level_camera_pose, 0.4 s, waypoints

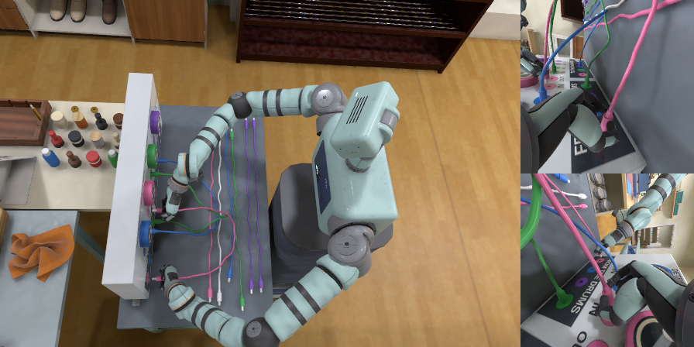R -172 1218 421, -57 82 -2, 4 1 -100, 4, tips 14 27 90, 15 49 92, 6 38 53. L -167 1333 226, -57 82 -3, 4 -1 -100, 4, tips 15 -27 90, 15 -50 92, 5 -38 53. Base. Camera 1382, 11 90 43, 99 -12 0
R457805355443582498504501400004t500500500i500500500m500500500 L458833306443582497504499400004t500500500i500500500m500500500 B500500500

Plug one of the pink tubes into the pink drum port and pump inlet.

R457805356443582498504500400000t502504499i501495498 L458833307442582497505499400000t500496499i501506496m500501501
